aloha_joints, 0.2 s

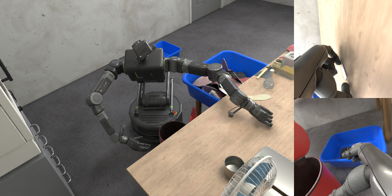R joints 111 22 -138 72 -143 -40 -75, 561 -2 432, -54 65 -53, 77 64 0, 93, tips 15 -7 125, 21 100 126, 4 101 125, -13 102 122, -27 100 105. L joints 135 59 -103 46 46 -67 7, 649 755 751, -34 63 -70, -87 -48 -1, 27, tips 15 -18 106, 16 -76 107, 6 -44 75, -10 -40 66, -21 -39 59. Torso joints 7. Camera 1641 326 1793, -74 -18 -64, -12 98 -13
[2.362, 1.038, -1.803, 0.795, 0.794, -1.162, 0.130, 0.28, 0.015, -0.018, 0.106, 0.016, -0.076, 0.107, 0.006, -0.044, 0.075, -0.010, -0.040, 0.066, -0.021, -0.039, 0.059, 1.931, 0.383, -2.416, 1.256, -2.489, -0.691, -1.301, 0.97, 0.015, -0.007, 0.125, 0.021, 0.100, 0.126, 0.004, 0.101, 0.125, -0.013, 0.102, 0.122, -0.027, 0.100, 0.105, 0.007]

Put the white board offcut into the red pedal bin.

[2.359, 1.038, -1.803, 0.792, 0.797, -1.158, 0.129, 0.29, 0.016, -0.018, 0.106, 0.016, -0.076, 0.107, 0.006, -0.044, 0.075, -0.010, -0.040, 0.065, -0.021, -0.039, 0.059, 1.934, 0.383, -2.416, 1.258, -2.489, -0.690, -1.300, 0.97, 0.015, -0.007, 0.125, 0.021, 0.102, 0.126, 0.004, 0.102, 0.125, -0.012, 0.101, 0.122, -0.028, 0.101, 0.105, 0.007]
